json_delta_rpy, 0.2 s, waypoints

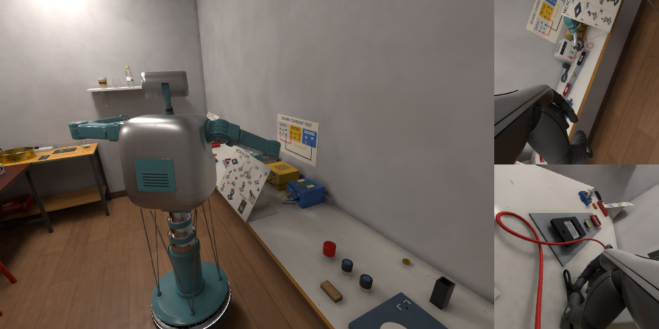R 535 -306 -1, 16 -14 -98, 85 53 6, 1, tips 17 35 105, 18 57 108, 6 43 67. L 458 401 254, 32 10 -94, -29 96 0, 9, tips 18 -30 106, 18 -64 108, 6 -44 74. Base. Camera -998 -537 698, 92 15 -36, 15 -99 -4

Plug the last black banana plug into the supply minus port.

{"right": {"position": {"x": -0.1, "y": -1.1, "z": -2.0}, "rotation": {"roll": -0.2, "pitch": 0.6, "yaw": 0.0}, "grip": 0.00, "thumb": {"thumb_x": 1.0, "thumb_y": 5.0, "thumb_z": -1.0}, "index": {"index_x": 1.0, "index_y": -6.0, "index_z": -2.0}, "middle": {"middle_x": 0.0, "middle_y": 0.1, "middle_z": -0.6}}, "left": {"position": {"x": 0.8, "y": 0.0, "z": -0.3}, "rotation": {"roll": 0.2, "pitch": 0.0, "yaw": 0.5}, "thumb": {"thumb_x": 0.0, "thumb_y": 0.1, "thumb_z": 0.5}, "index": {"index_x": 0.0, "index_y": 0.2, "index_z": 0.0}, "middle": {"middle_x": 0.5, "middle_y": -0.4, "middle_z": -0.2}}, "base": {"forward": 0.0, "left": -0.1, "turn_left": 0.0}}
